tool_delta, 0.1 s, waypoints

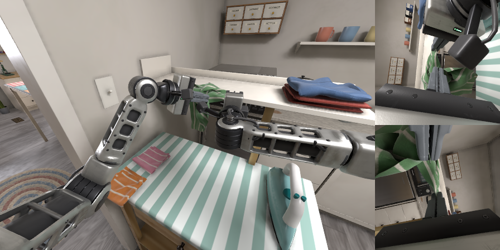R 157 181 465, 30 -2 96, 0 -100 -2, 2. L 57 170 451, 80 30 51, -25 95 -17, 2. Base. Head 12 32. Camera 1379, 0 52 85, 100 0 0

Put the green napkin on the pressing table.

R498506493506501499498 L498496492496501512502 B500500500 E500501
